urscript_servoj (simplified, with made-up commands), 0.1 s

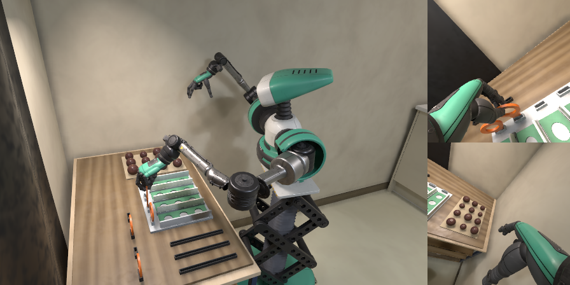R joints -43 83 96 117 94 -98 20, 366 -417 1192, 0 0 -100, 100 0 0, 96, tips 15 -12 123, 23 106 124, 6 106 125, -10 40 67, -21 39 60. L joints 90 37 -79 96 44 -83 72, 621 130 993, 11 3 -99, -96 -25 -11, 1, tips 14 -39 125, 25 -53 126, 6 -56 125, -10 -43 56, -22 -42 51. Torso joints 242. Base. Camera 501 1096 1681, -13 -88 -45, -99 12 4
right: servoj([-0.7434, 1.4455, 1.6759, 2.0377, 1.6371, -1.7158, 0.3459])
right: rq_move(0)
right: set_thumb([0.015, -0.012, 0.123])
right: set_index([0.023, 0.106, 0.124])
right: set_middle([0.006, 0.106, 0.125])
right: set_ring([-0.010, 0.040, 0.067])
right: set_little([-0.021, 0.039, 0.060])
left: servoj([1.5773, 0.6461, -1.3772, 1.6683, 0.7654, -1.4506, 1.2556])
left: rq_move(253)
left: set_thumb([0.014, -0.039, 0.125])
left: set_index([0.025, -0.053, 0.126])
left: set_middle([0.006, -0.056, 0.125])
left: set_ring([-0.010, -0.043, 0.056])
left: set_little([-0.022, -0.042, 0.051])
set_torso([0.242])
set_base([0.000, 0.000, 0.0000])

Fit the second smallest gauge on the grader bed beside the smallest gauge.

right: set_little([-0.021, 0.039, 0.059])
left: servoj([1.5772, 0.6420, -1.3780, 1.6649, 0.7626, -1.4564, 1.2630])
left: rq_move(255)
left: set_thumb([0.019, -0.060, 0.117])
left: set_index([0.022, -0.042, 0.122])
left: set_middle([0.006, -0.047, 0.121])
left: set_little([-0.021, -0.041, 0.051])
set_base([0.000, 0.000, -0.0003])
